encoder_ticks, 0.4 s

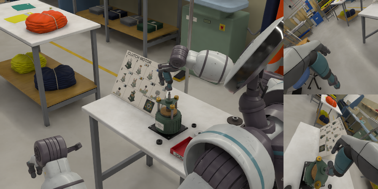R joints 84 54 -53 96 43 -85 57, 823 -390 1008, -2 -1 -100, 91 -41 -1, 20, tips 24 30 134, 25 86 135, 9 55 92. L joints 40 39 11 120 41 -99 11, 635 436 1001, 0 0 -100, -100 0 0, 119, tips 21 13 152, 30 -130 154, 6 -130 154. Torso joints 469. Base. Camera -319 856 1924, 63 -60 -49, -69 -73 0
3009,2659,1444,3146,2533,1084,2697,20,24,30,134,25,86,135,9,55,92,2498,2492,2176,3419,2512,923,2173,119,21,13,152,30,-130,154,6,-130,154,469,0,0,2048

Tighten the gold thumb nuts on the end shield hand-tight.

2975,2640,1420,3110,2547,1210,2591,19,25,31,134,25,86,135,9,55,92,2499,2492,2177,3420,2513,923,2174,119,21,13,152,30,-130,154,6,-130,154,468,0,0,2048
